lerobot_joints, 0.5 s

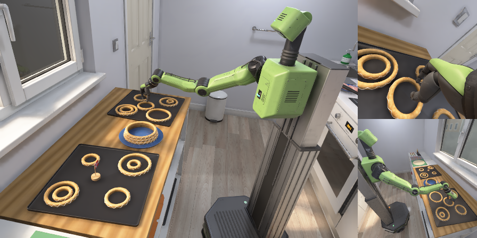R joints 45 33 50 -69 38, 625 -553 57, 1 -3 -100, 55 -83 3, 16, tips 15 25 124, 15 68 125, 6 43 74, -10 40 66. Torso joints 700. Base. Camera 691 932 758, -18 -85 -49, -98 16 7
{"j1.pos": 45.5, "j2.pos": 33.5, "j3.pos": 50.5, "j4.pos": -69.2, "j5.pos": 37.7, "grip.pos": 17, "thumb_x.pos": 15.2, "thumb_y.pos": 24.6, "thumb_z.pos": 124.2, "index_x.pos": 15.3, "index_y.pos": 68.2, "index_z.pos": 125.0, "middle_x.pos": 6.4, "middle_y.pos": 43.3, "middle_z.pos": 74.0, "ring_x.pos": -9.6, "ring_y.pos": 40.5, "ring_z.pos": 66.1, "t1.pos": 700.4, "forward.pos": 0.0, "left.pos": 0.0, "turn_left.pos": 0.0}

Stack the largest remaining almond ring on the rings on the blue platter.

{"j1.pos": 38.0, "j2.pos": 32.9, "j3.pos": 64.6, "j4.pos": -78.1, "j5.pos": 43.5, "grip.pos": 44, "thumb_x.pos": 15.2, "thumb_y.pos": 3.0, "thumb_z.pos": 124.2, "index_x.pos": 15.3, "index_y.pos": 90.2, "index_z.pos": 125.0, "middle_x.pos": 5.4, "middle_y.pos": 43.3, "middle_z.pos": 74.1, "ring_x.pos": -9.6, "ring_y.pos": 40.5, "ring_z.pos": 66.2, "t1.pos": 700.4, "forward.pos": 0.2, "left.pos": 0.0, "turn_left.pos": 0.0}
